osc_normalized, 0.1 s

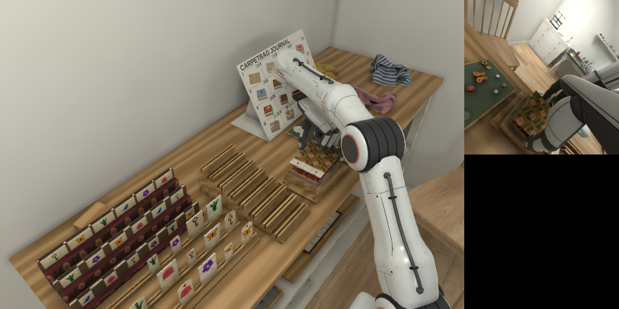R 481 -359 892, -4 12 -99, -99 -17 1, 72, tips 23 4 177, 21 130 178, 9 64 89, -14 61 79, -31 60 72. Base. Camera 92 474 1634, 52 -56 -65, -75 -66 -3

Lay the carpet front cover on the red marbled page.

[0.000, 0.002, -0.014, 0.000, 0.000, 0.000, 0.16, 0.000, 0.000, 0.000, 0.000, 0.000, 0.000, 0.000, 0.000, 0.000, 0.000, 0.000, 0.000, 0.000, 0.000, 0.000, 0.000, 0.000, 0.000]
